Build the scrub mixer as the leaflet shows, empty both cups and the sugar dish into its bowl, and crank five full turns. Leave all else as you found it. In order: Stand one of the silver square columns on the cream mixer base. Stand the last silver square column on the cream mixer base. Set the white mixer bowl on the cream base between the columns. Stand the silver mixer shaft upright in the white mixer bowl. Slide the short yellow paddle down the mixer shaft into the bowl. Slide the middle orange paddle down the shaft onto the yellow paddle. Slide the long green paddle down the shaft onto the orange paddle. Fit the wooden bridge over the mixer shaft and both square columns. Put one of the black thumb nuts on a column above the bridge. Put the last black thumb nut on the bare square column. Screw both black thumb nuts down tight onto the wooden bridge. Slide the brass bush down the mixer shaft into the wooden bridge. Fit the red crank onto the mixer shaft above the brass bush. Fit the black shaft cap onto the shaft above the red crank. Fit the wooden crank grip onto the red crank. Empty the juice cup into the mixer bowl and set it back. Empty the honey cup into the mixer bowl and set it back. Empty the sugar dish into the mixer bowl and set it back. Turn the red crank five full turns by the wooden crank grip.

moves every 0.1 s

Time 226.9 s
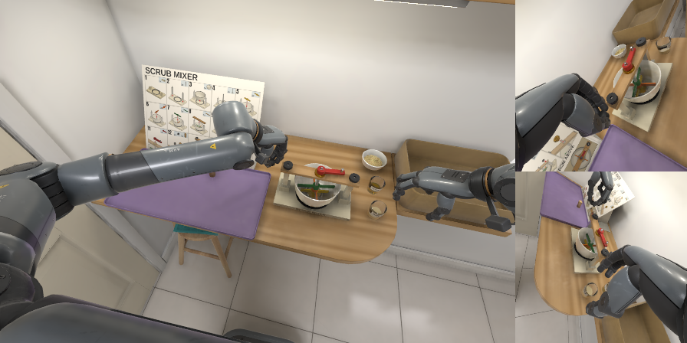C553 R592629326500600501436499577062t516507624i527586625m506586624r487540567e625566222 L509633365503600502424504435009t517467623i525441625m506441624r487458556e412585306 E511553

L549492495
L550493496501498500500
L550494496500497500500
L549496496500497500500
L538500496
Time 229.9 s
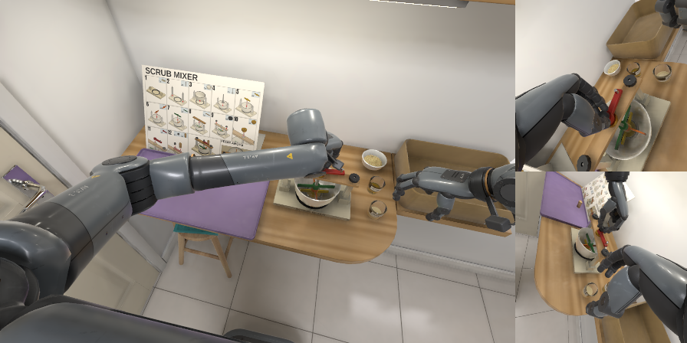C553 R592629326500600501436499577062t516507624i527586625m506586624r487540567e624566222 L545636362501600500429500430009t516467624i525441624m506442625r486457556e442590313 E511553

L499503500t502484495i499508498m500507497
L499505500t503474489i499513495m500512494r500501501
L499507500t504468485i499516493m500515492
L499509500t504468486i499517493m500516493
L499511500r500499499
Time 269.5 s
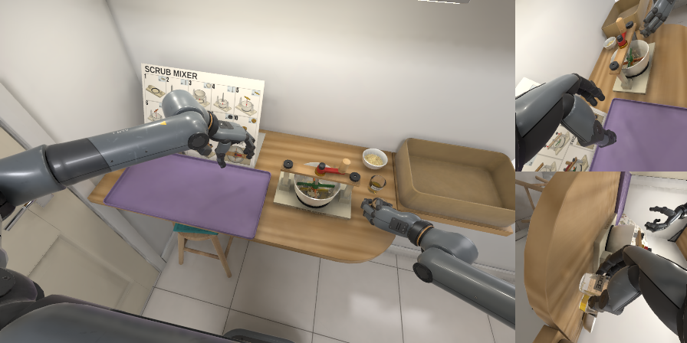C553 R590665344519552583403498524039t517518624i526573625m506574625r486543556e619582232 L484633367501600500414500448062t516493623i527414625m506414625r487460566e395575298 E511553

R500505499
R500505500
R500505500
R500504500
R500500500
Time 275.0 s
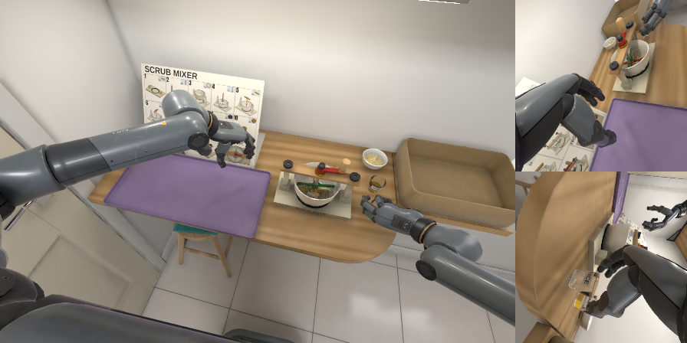C553 R590659345520552583403498524061t516508624i527585625m506586625r487540566e620581230 L484633367501600500414500448062t516493623i527414625m506414625r487460566e395575298 E511553

R504454521496505502500
R506460531494507502500
R508481538492508502500
R510509542491509503500e484525533
R507523534493508502500e482524532
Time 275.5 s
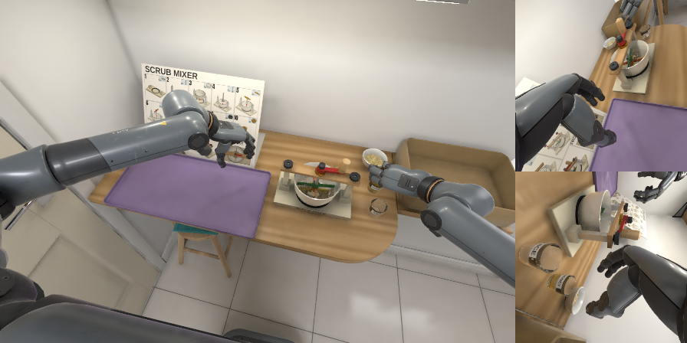C552 R594646362527563573407498537062t516508624i527586625m506586625r487540566e617586236 L484633367501600500414500448062t516493623i527414625m506414625r487460566e395575298 E511553

R503522518496504501500e487515520
R501514506e494506509
R500505500500501500500e498503503
Re499502500
hold
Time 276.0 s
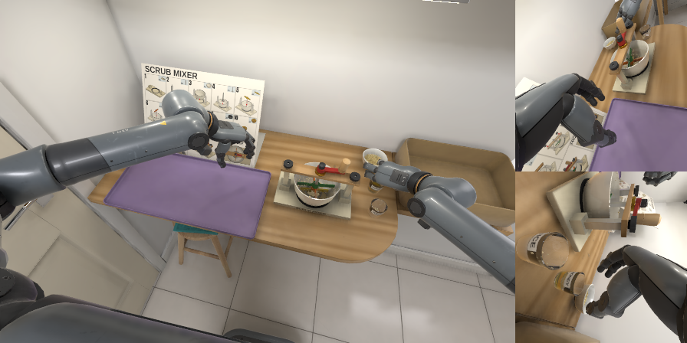C552 R595653367530566569409498541062t516508624i527586625m506586625r487540566e613590242 L484633367501600500414500448062t516493623i527414625m506414625r487460566e395575298 E511553

hold
hold
hold
hold
hold
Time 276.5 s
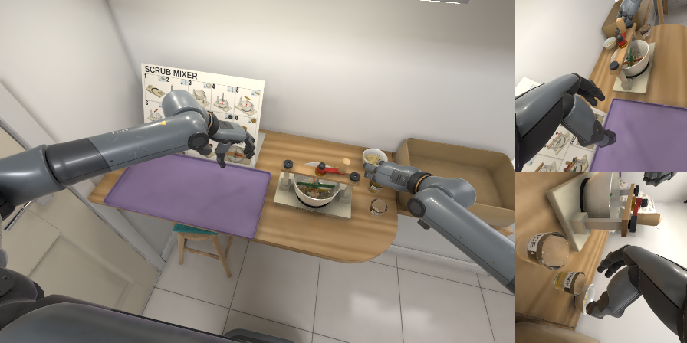C553 R595653366530566569409498541062t516508624i527586625m506586625r487540566e613590242 L484633367501600500414500448062t516493623i527414625m506414625r487460566e395575298 E511553

R501508500
R501516501
R500519501500499500500
R500519501
R501518500
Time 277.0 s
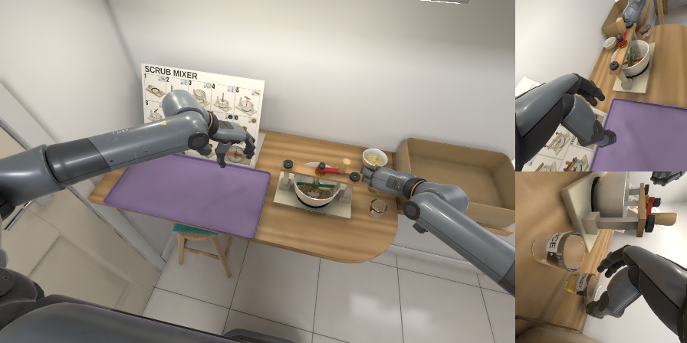C553 R595661367529566569409498540062t516508624i527586625m506586625r487540566e612590245 L484633367501600500414500448062t516493623i527414625m506414625r487460566e395575297 E511553

R500516500
R500512499
R500508500
R500505500
hold
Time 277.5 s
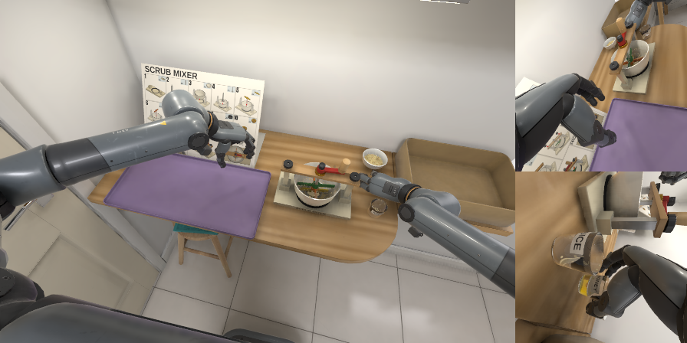C553 R595667367529566569409498540062t516508624i527586625m506586625r487540566e611590248 L484633367501600500414500448062t516493623i527414625m506414625r487460566e395575298 E511553

hold
Rt501503500i500497500m500497500
Rt501505500i500495500m500495500
Rm500495500
Rt500504500i500495500m500495500
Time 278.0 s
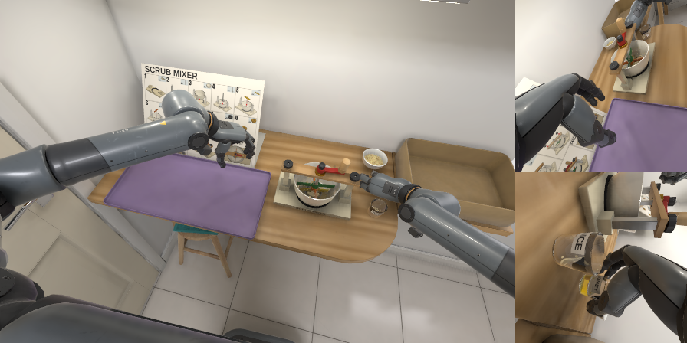C553 R595667367529566569409498540054t517511624i527581625m506582625r487540566e612590248 L484633367501600500414500448062t516493623i527414625m506414625r487460566e395575298 E511553

Rt500504500i500495500m500495500
Rt500504500i500495500m500495500
Rt500504500i500495500m500495500
Rt500504500i500495500m500495500
Rt500504500i500495500m500495500
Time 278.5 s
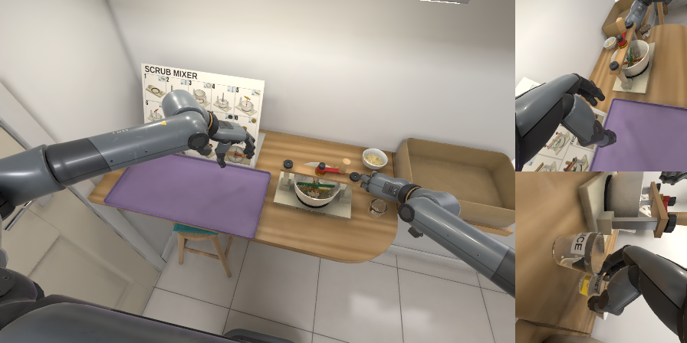C553 R595667367529566569409498540042t517516624i526574625m506575625r487540566e612590248 L484633367501600500414500448062t516493623i527414625m506414625r487460566e395575298 E511553

Rt500499500i500495500m500500499
Rt500503499i500499499m500498499
Rt500509499i500498499m500496499r500500498
Rt501515498i500496499m500494499r500500497
Ri500494499
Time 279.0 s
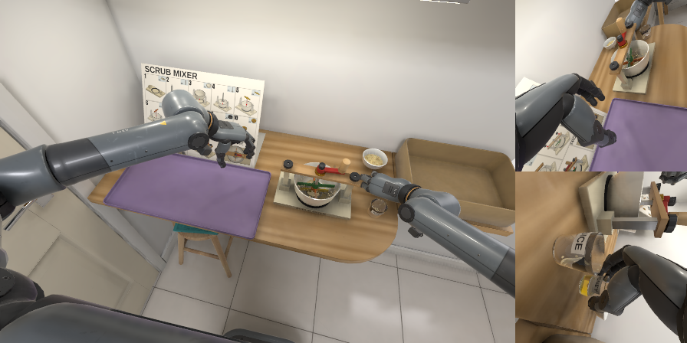C553 R595667367529566569409498540039t517517623i526573624m506574625r487540565e612590248 L484633367501600500414500448062t516493623i527414625m506414625r487460566e395575298 E511553

Rt501514498i499493499m500492498r500500497
Rr500500497
hold
Rr500500497
hold
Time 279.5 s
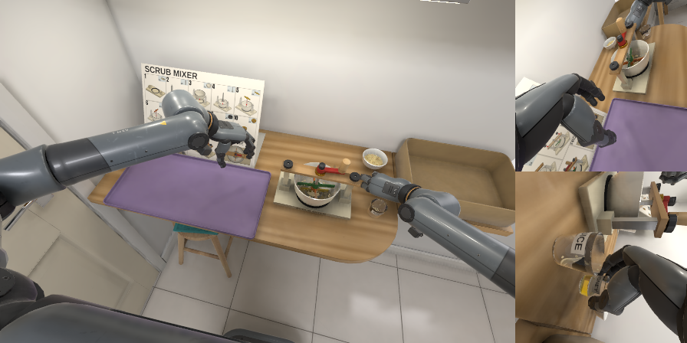C553 R595667367529566569409498540038t517518624i526572624m506573625r487540560e612590248 L484633367501600500414500448062t516493623i527414625m506414625r487460566e395575298 E511553

hold
R500498500r500501498
R499489500
R497478500
R491465498500502502500r500501499
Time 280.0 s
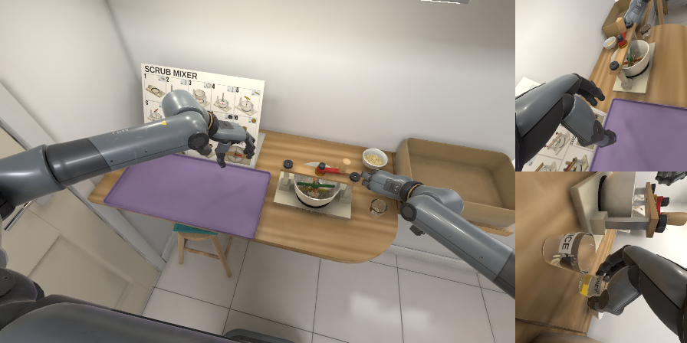C553 R595663367529566569409498540038t517518624i526572624m506573625r487541558e612591245 L484633367501600499414500448062t516493623i527414625m506414625r487460566e395575297 E511553

R484454497500504503500
R478451496500506503500
R474453496500507503500e484522484
R471455496500507504500e481523489
R469456496500508505500e481521495
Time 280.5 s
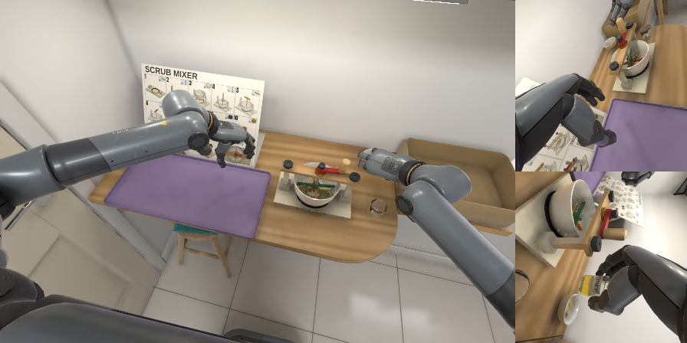C553 R583637365532568566414493550038t517518624i526572624m506573625r487542557e606601236 L484633367501600500414500448062t516493623i527414625m506414625r487460566e395575298 E511553

R467458495500509505500
R465460494500509505500
R461464493500510506500
R458470493500511506500
R453483492500511507500
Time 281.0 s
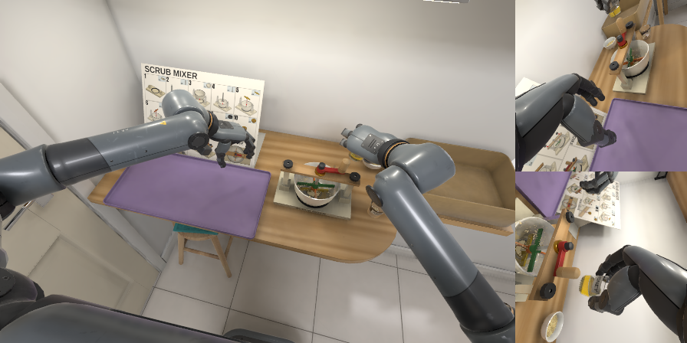C553 R565618361535572560424485563038t517518624i526572624m506573625r487542557e592611238 L484633367501600500414500448062t516493623i527414625m506414625r487460566e395575298 E511553

R449498491500512507500
R450512491500512507500
R453521491500512507500
R456528491500511506500e462511491
R461532492500509505500e481504496
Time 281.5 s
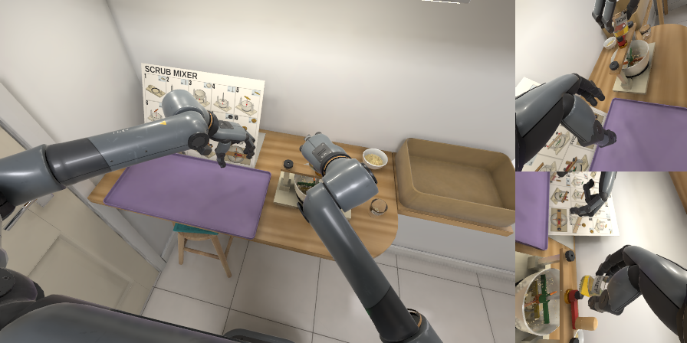C553 R540623356537578551443476579038t517518624i526572624m506573625r487542557e568621237 L484633367501600500414500448062t516493623i527414625m506414625r487460566e395575298 E511553

R471529494500507504500e496500501
R481522496500505503500e501500503
R490511498500502502500e501500502
Re501500501
hold
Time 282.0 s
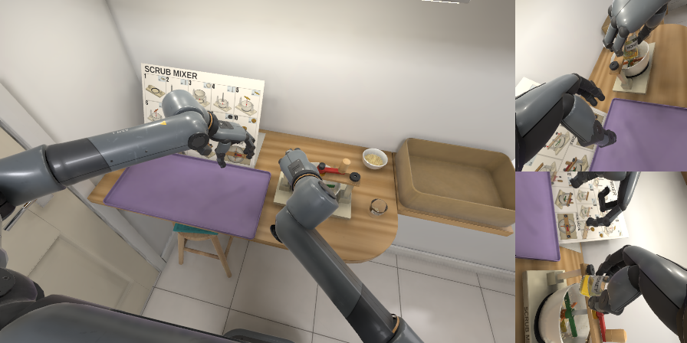C553 R527634354538580547453473584038t517518624i526572624m506573625r487542557e567621238 L484633367501600500414500448062t516493623i527414625m506414625r487460566e395575297 E511553

hold
hold
hold
R501500501
hold
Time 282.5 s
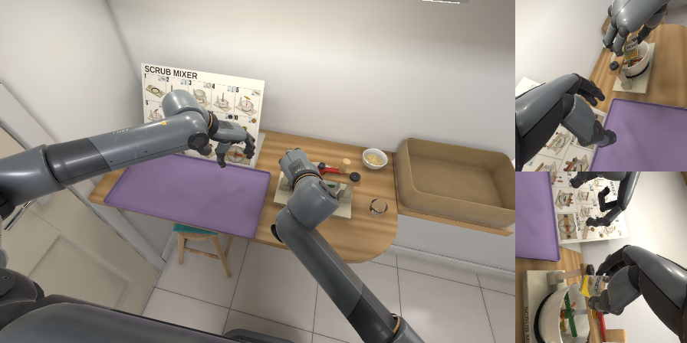C553 R528634354538580547452473584038t517518624i526572624m506573625r487542557e567621238 L484633367501600500414500448062t516493623i527414625m506414625r487460566e395575297 E511553

R501500500
hold
hold
hold
hold
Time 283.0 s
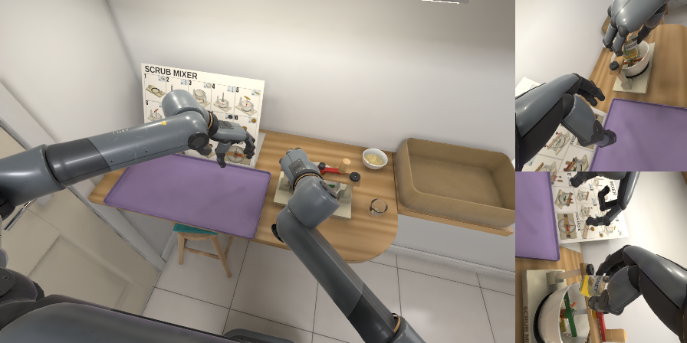C553 R528634354538580547452473584038t517518624i526572624m506573625r487542557e567621238 L484633367501600500414500448062t516493623i527414625m506414625r487460566e395575298 E511553

hold
hold
hold
hold
hold
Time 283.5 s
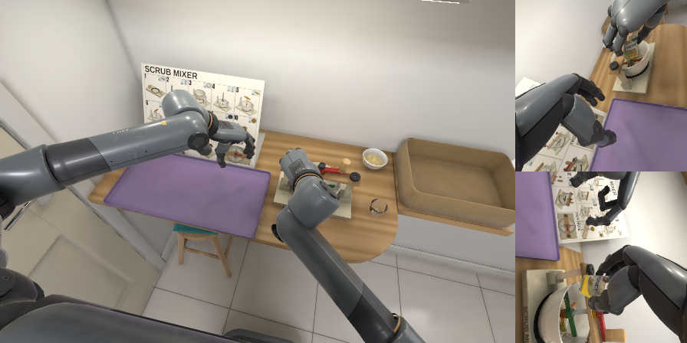C553 R528634354538580547452473584038t517518624i526572624m506573625r487542557e567621238 L484633367501600500414500448062t516493623i527414625m506414625r487460566e395575298 E511553

hold
hold
hold
hold
hold
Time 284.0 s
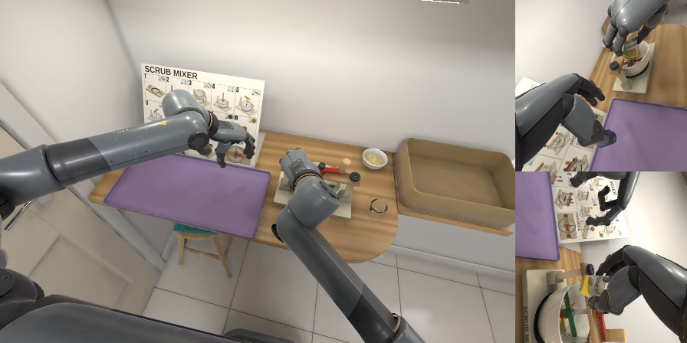C553 R528634354538580547452473584038t517518624i526572624m506573625r487542557e567621238 L484633367501600500414500448062t516493623i527414625m506414625r487460566e395575298 E511553

R501501499502501505500
R503501499503502510500
R503501499503502514500
R502502499504501516500
R503502499505500516500
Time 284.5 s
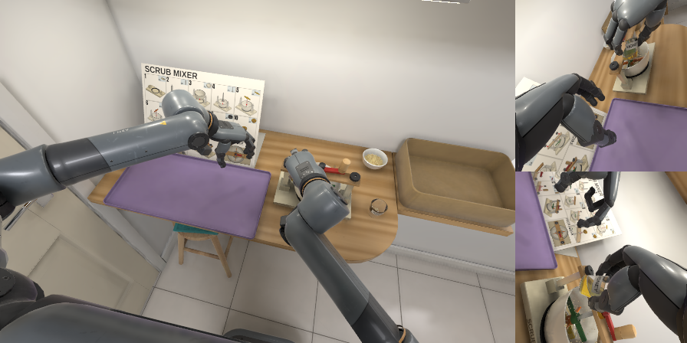C553 R528635354523583550461461583038t517518624i526572624m506573625r487542557e567622232 L484633367501600500414500448062t516493623i527414625m506414625r487460566e395575298 E511553

R503502499505500516500
R503502499505500517500
R503503499504500517500
R503504499504500517500
R503504500505500516500
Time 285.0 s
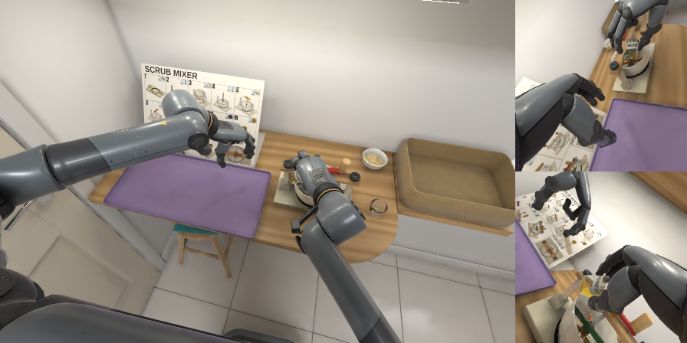C553 R529636354496582558476443579038t517518624i526572624m506573625r487542557e565622224 L484633367501600500414500448062t516493623i527414625m506414625r487460566e395575298 E511553

R503504499505500516500
R504504499504500517500
R505503499504500517500
R504504498505500516500
R504504498505500517500
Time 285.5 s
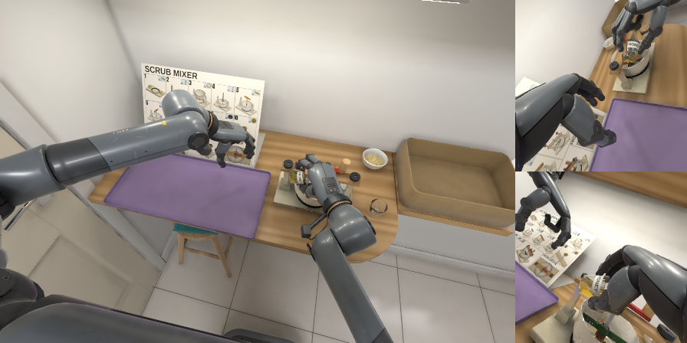C553 R530638354472571565495432573038t517518624i526572624m506573625r487542557e562622218 L484633367501600500414500448062t516493623i527414625m506414625r487460566e395575298 E511553

R505503499504500517500
R505502499504500517500
R505503499505500517500
R505502499505500517500
R505500498504500518500
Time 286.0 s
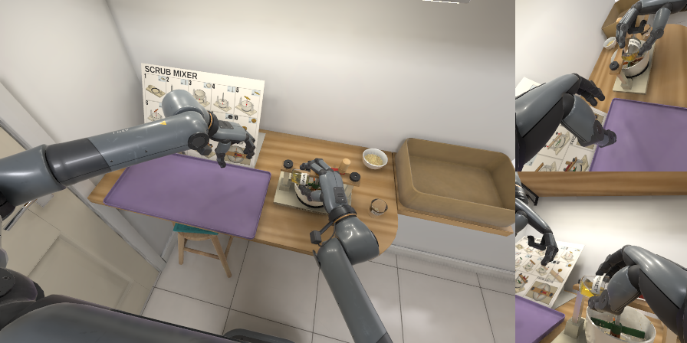C553 R532639353454554570516428567038t517518624i526572624m506573625r487542557e561622217 L484633367501600500414500448062t516493623i527414625m506414625r487460566e395575298 E511553

R505499498504500518500
R506500499505500517500
R506499499505500517500
R505497499504500517500
R505495499504500517500
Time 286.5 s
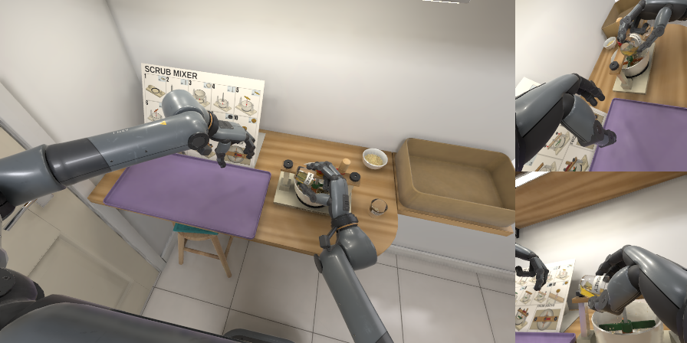C553 R535637352438527574542432560038t517518624i526572624m506573625r487542557e561622218 L484633367501600500414500448062t516493623i527414625m506414625r487460566e395575297 E511553

R505495499505500517500
R504494498505500517500
R504495498504500516500
R503497499503500510500
hold
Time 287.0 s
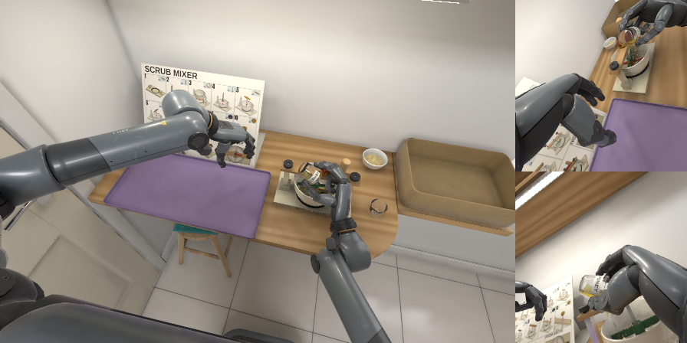C553 R537634352434503575560442555038t517518624i526572624m506573625r487542557e560623220 L484633367501600500414500448062t516493623i527414625m506414625r487460566e395575298 E511553

hold
hold
hold
hold
hold
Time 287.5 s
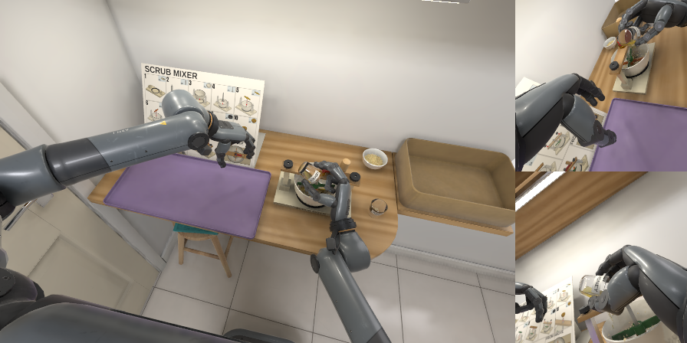C553 R537634352434503575560442555038t517518624i526572624m506573625r487542557e560623220 L484633367501600500414500448062t516493623i527414625m506414625r487460566e395575298 E511553

hold
hold
hold
hold
hold
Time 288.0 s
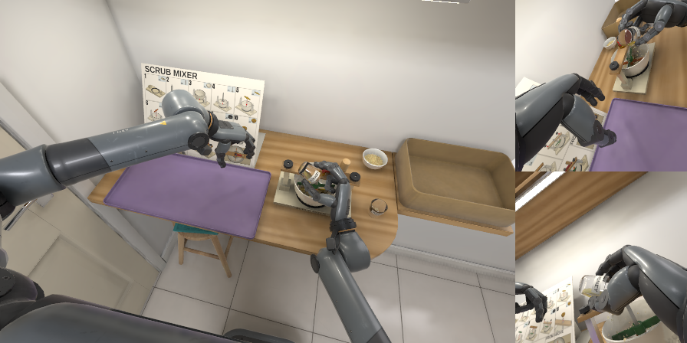C553 R537634352434503575560442555038t517518624i526572624m506573625r487542557e560623220 L484633367501600500414500448062t516493623i527414625m506414625r487460566e395575298 E511553

hold
hold
hold
hold
hold
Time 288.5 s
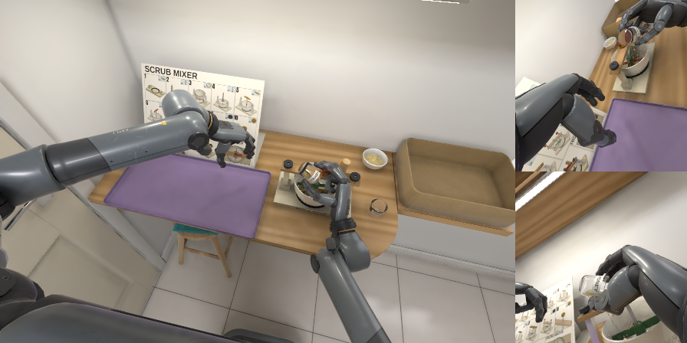C553 R537634352434503575560442555038t517518624i526572624m506573625r487542557e560623220 L484633367501600500414500448062t516493623i527414625m506414625r487460566e395575298 E511553

hold
hold
hold
hold
hold
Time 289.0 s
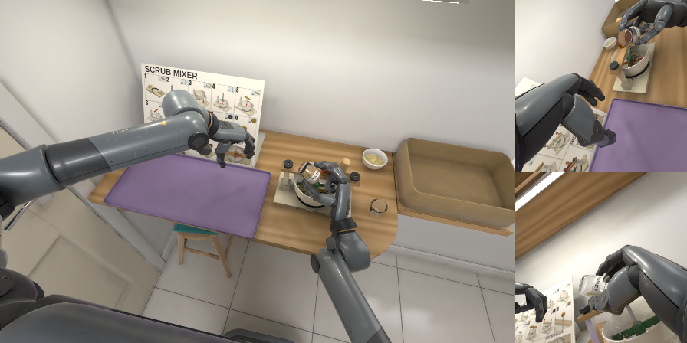C553 R537634352434503575560442555038t517518624i526572624m506573625r487542557e560623220 L484633367501600500414500448062t516493623i527414625m506414625r487460566e395575298 E511553

hold
hold
hold
hold
hold
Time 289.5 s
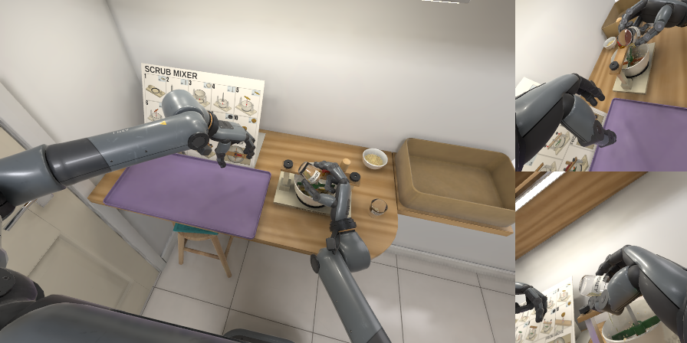C553 R537634352434503575560442555038t517518624i526572624m506573625r487542557e560623220 L484633367501600500414500448062t516493623i527414625m506414625r487460566e395575298 E511553

hold
hold
hold
hold
hold
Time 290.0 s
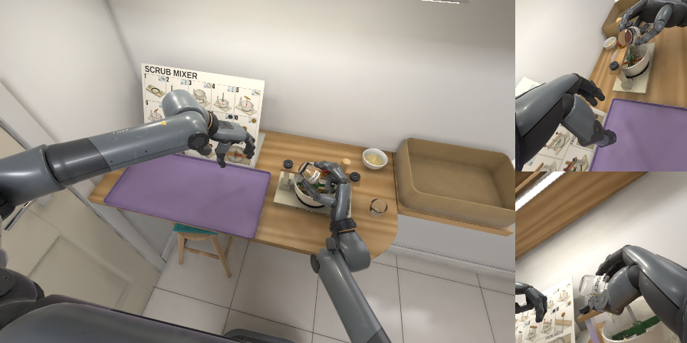C553 R537634352434503575560442555038t517518624i526572624m506573625r487542557e560623220 L484633367501600500414500448062t516493623i527414625m506414625r487460566e395575298 E511553

hold
hold
hold
R499500500
R498500500
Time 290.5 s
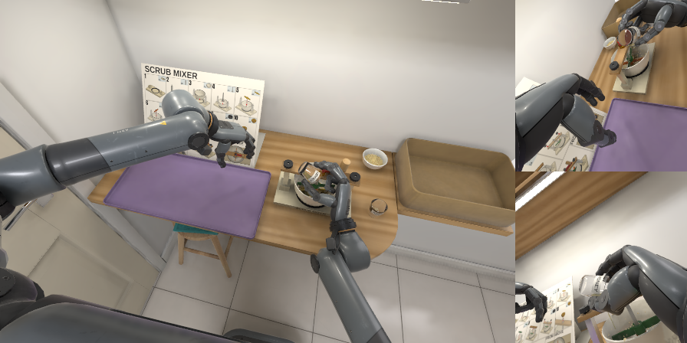C553 R537634352434503575560442555038t517518624i526572624m506573625r487542557e560623220 L484633367501600500414500448062t516493623i527414625m506414625r487460566e395575298 E511553

hold
hold
hold
hold
Lt510494501i501493499m500498500r500500501
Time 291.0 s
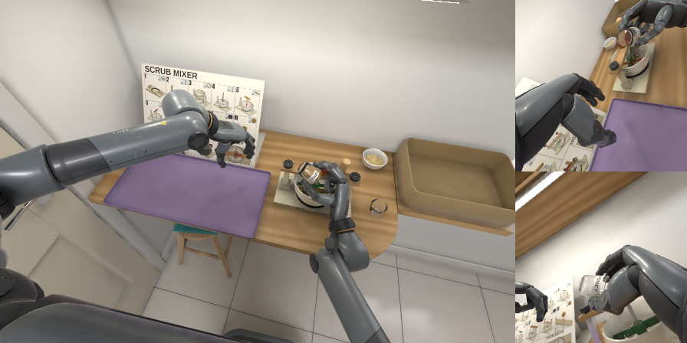C553 R537634352434503575560442555038t517518624i526572624m506573625r487542557e560623220 L484633367501600500414500448062t516493623i527414625m506414625r487460566e395575298 E511553

Lt540474497i502477495m500484501r500500513
Lt555449482i504459485m500458495r499482542
Lt543431463i505457478m500449486r495435549
Lt504428454i503470481m500454478r492405521
Lt487452468m500478486r492415487
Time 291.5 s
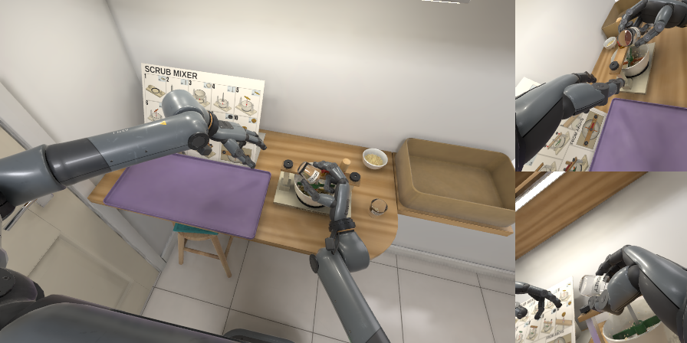C553 R537634352434503575560442555038t517518624i526572624m506573625r487542557e560623220 L484633367501600500414500448043t577422590i532365605m506360613r483401620e395575298 E511553

Lt485477485i501492492m500491492r496463484
Lt491494498i500498498m500502502r499491493
Lt494504508i499509508m500539519r502516511
Lt490513515i498516514m500591506r506567514
Lt483519516i497527519m500600462r508596480
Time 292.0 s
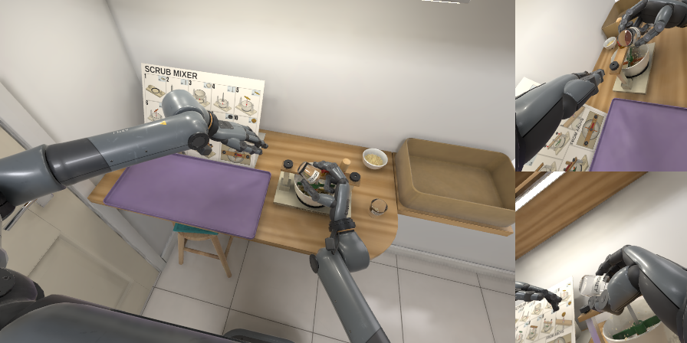C553 R537634352434503575560442555038t517518624i526572624m506573625r487542557e560623220 L484633367501600500414500448005t558404583i532368607m506396626r481386617e395575298 E511553

Lt480516511m500564443r506578447
Lt484509504r502533445
Lt491505501i499506502
Lt496504501m500500493
Lm500499495r500500497
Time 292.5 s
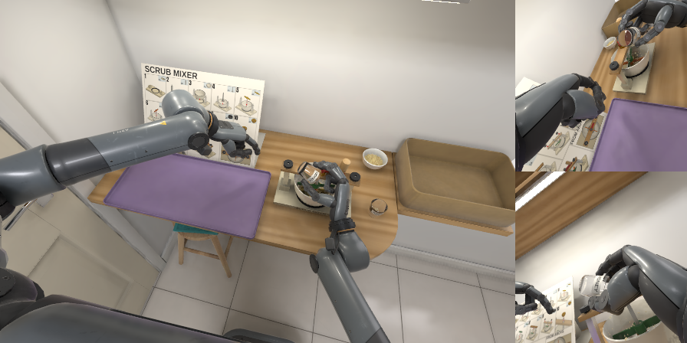C553 R537634352434503575560442555038t517518624i526572624m506573625r487542557e560623220 L484633367501600500414500448000t536420593i530390620m506460568r487463561e395575298 E511553

Lr500500498
hold
hold
hold
hold
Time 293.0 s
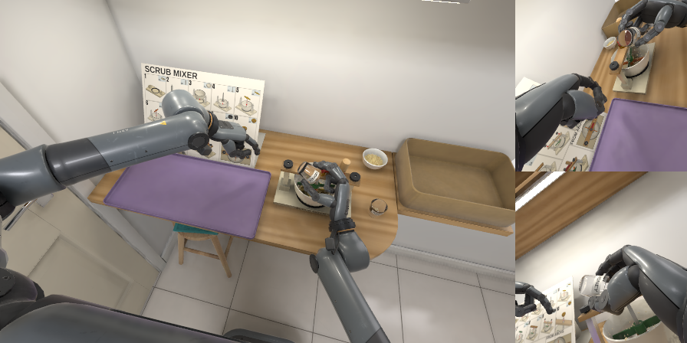C553 R537634352434503575560442555038t517518624i526572624m506573625r487542557e560623220 L484633367501600500414500448000t535422594i529390620m506459565r487463559e395575298 E511553

hold
hold
hold
hold
hold
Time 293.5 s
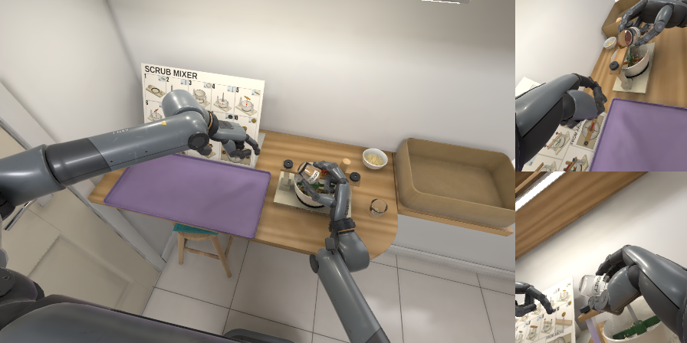C553 R537634352434503575560442555038t517518624i526572624m506573625r487542557e560623220 L484633367501600500414500448000t535422594i529390620m506459565r487463559e395575298 E511553

hold
hold
hold
hold
hold
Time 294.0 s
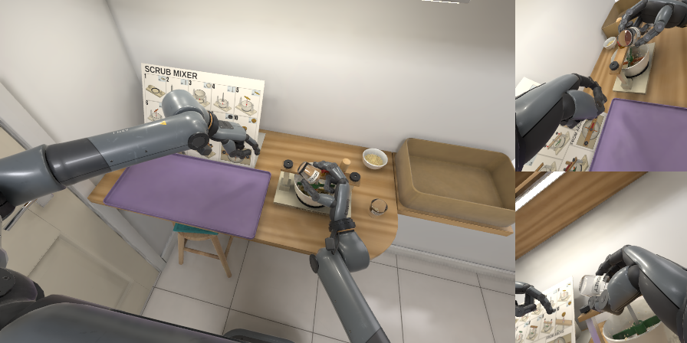C553 R537634352434503575560442555038t517518624i526572624m506573625r487542557e560623220 L484633367501600500414500448000t535422594i529390620m506459565r487463559e395575298 E511553

hold
hold
hold
hold
hold
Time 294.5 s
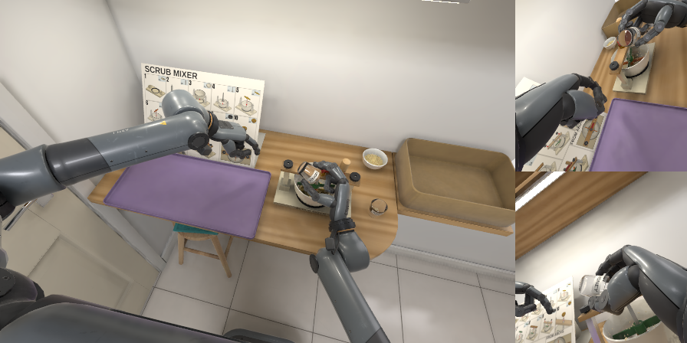C553 R537634352434503575560442555038t517518624i526572624m506573625r487542557e560623220 L484633367501600500414500448000t535422594i529390620m506459565r487463559e395575298 E511553

hold
hold
hold
hold
hold
